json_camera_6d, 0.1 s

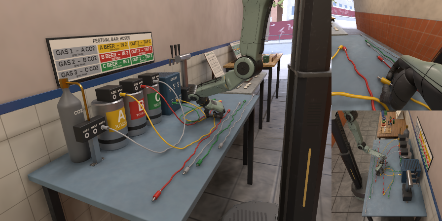R 306 41 1438, 10 71 69, 99 -11 -4, 8, tips 22 37 129, 23 76 131, 8 52 89, -13 48 80. Base. Camera 1309, -9 -95 -31
{"arm": {"position": [0.306, 0.041, 1.438], "rotation": [-0.047, -0.691, 0.721, 0.993, -0.108, -0.038], "gripper": 0.008, "thumb": [0.022, 0.037, 0.129], "index": [0.023, 0.076, 0.131], "middle": [0.008, 0.052, 0.089], "ring": [-0.013, 0.048, 0.080]}, "base": [0.000, 0.000, 0.000]}

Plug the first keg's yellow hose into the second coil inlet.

{"arm": {"position": [0.305, 0.045, 1.441], "rotation": [-0.047, -0.691, 0.721, 0.994, -0.106, -0.037], "gripper": 0.008, "thumb": [0.022, 0.036, 0.129], "index": [0.023, 0.076, 0.131], "middle": [0.008, 0.053, 0.089], "ring": [-0.013, 0.048, 0.080]}, "base": [0.000, 0.000, 0.000]}
